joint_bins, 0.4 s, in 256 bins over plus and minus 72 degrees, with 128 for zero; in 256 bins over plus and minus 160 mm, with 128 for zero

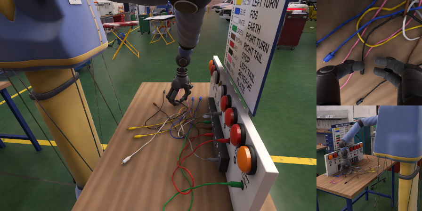R joints 84 13 -118 104 -60 -8 -43, 579 64 19, -9 4 -100, -74 -68 4, 21, tips 0 -22 158, 15 21 160, -15 21 160. Torso joints 895. Base. Camera 624 -799 538, -16 83 -53, 99 16 -6

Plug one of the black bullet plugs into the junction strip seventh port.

127 127 128 128 128 127 128 35 128 128 128 128 128 128 128 128 128 128 128 128 128
